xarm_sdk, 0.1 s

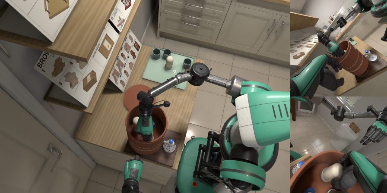R 483 104 316, 0 -1 -100, -29 96 -1, 35, tips 15 12 124, 16 81 126, 6 43 74, -10 40 65, -22 40 59. L 485 298 388, 19 -25 -95, -4 97 -26, 24, tips 15 -27 124, 23 -67 125, 6 -66 125, -10 -40 66, -22 -40 59. Base. Camera 382 484 1556, 13 -42 -90, -96 -29 0
right.set_servo_cartesian([482.6, 104.5, 316.0, -179.4, -0.2, -163.1])
right.set_gripper_position(308)
right.move_thumb(15.3, 12.2, 124.4)
right.move_index(15.5, 80.7, 125.7)
right.move_middle(6.1, 43.4, 73.8)
right.move_ring(-10.0, 40.1, 64.7)
right.move_little(-21.6, 39.5, 59.0)
left.set_servo_cartesian([485.2, 297.7, 388.3, -164.9, 10.0, -175.1])
left.set_gripper_position(214)
left.move_thumb(14.8, -27.3, 124.0)
left.move_index(23.4, -66.7, 125.2)
left.move_middle(6.2, -66.1, 125.4)
left.move_ring(-10.1, -40.1, 65.9)
left.move_little(-21.7, -39.6, 59.0)
base.move(0.0, 0.0, 0.0)

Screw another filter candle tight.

right.set_servo_cartesian([482.1, 105.1, 316.6, -179.4, -0.2, -141.6])
right.set_gripper_position(251)
right.move_thumb(15.3, 16.6, 124.4)
right.move_index(15.5, 75.7, 125.7)
right.move_ring(-10.0, 40.0, 66.3)
right.move_little(-20.7, 38.8, 59.8)
left.set_servo_cartesian([484.8, 298.0, 388.4, -164.8, 10.0, -175.1])
left.set_gripper_position(211)
left.move_thumb(15.0, -28.0, 124.0)
left.move_index(23.4, -66.6, 125.2)
left.move_middle(6.1, -66.1, 125.4)
left.move_ring(-10.2, -40.2, 66.0)
left.move_little(-21.0, -39.7, 58.5)
base.move(0.0, -0.1, 0.0)
